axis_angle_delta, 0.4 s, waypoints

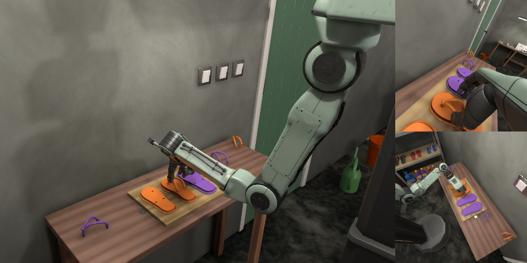R 597 -81 889, 26 0 -97, 0 -100 0, 46, tips 20 23 149, 31 88 150, 8 89 149, -13 48 79. Camera -122 769 1616, 54 -73 -43, -79 -62 5

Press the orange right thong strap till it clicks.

position: 0.1 0.0 0.0; rotation: -0.87 0.41 -0.26 0.5; gripper: 2.9; thumb: 0.0 1.0 0.0; index: 0.0 -1.1 0.0; middle: 0.0 -1.0 0.1; ring: 0.0 0.1 -0.2
